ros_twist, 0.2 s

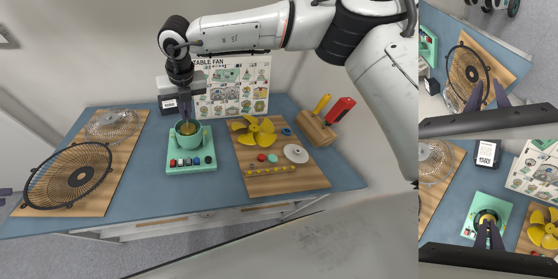R 547 -44 198, 22 1 -97, 4 -100 0, 8. L 446 549 99, 27 -47 -84, -41 73 -54, 29. Base. Head -15 50. Camera 144 -20 535, 62 -17 -76, -27 -96 0

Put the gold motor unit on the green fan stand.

right_twist: {linear: {x: 0.007, y: -0.006, z: 0.003}, angular: {x: 0.00, y: 0.00, z: 0.00}}
right_gripper: {position: 0.000}
left_twist: {linear: {x: 0.000, y: 0.000, z: 0.000}, angular: {x: 0.00, y: 0.00, z: 0.00}}
left_gripper: {position: 0.029}
cmd_vel: {linear: {x: 0.000, y: 0.000}, angular: {z: 0.00}}
head: {pan: 0.00, tilt: 0.00}
